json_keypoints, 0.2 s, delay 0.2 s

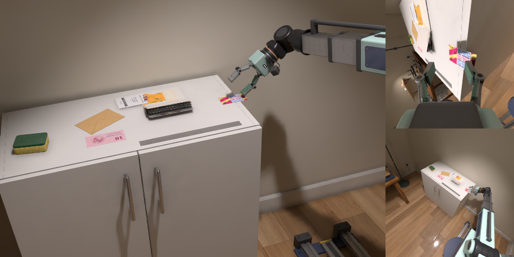R 398 -613 49, 79 2 -61, -61 -1 -79, 66. Base. Camera 944 721 770, -23 -82 -53, -95 30 -5
{"arm": {"points": [303.1, -615.4, 122.4, 424.3, -612.9, 83.2, 371.8, -613.6, 15.1]}, "base": [0.0, 0.0, 0.000]}

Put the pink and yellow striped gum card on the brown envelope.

{"arm": {"points": [238.8, -619.0, 55.4, 365.8, -614.4, 65.6, 343.3, -614.8, -17.4]}, "base": [0.0, -0.2, 0.000]}
